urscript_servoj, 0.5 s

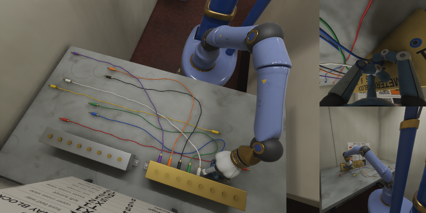R joints -31 40 -20 71 -12 54 19, 683 112 46, 39 -28 -88, 92 12 37, 19, tips 0 27 99, 12 2 130, -13 2 130. Torso joints 397. Base. Camera 706 -96 676, -34 -9 -94, -30 95 2
servoj([-0.5385, 0.6912, -0.3499, 1.2394, -0.2110, 0.9345, 0.3333])
rq_move(222)
set_thumb([0.000, 0.027, 0.099])
set_index([0.012, 0.002, 0.130])
set_middle([-0.013, 0.002, 0.130])
set_torso([0.397])
set_base([0.000, 0.000, 0.0000])

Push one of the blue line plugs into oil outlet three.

servoj([-0.5367, 0.6923, -0.3496, 1.2359, -0.2104, 0.9338, 0.3326])
rq_move(196)
set_index([0.019, 0.013, 0.135])
set_middle([-0.020, 0.014, 0.135])
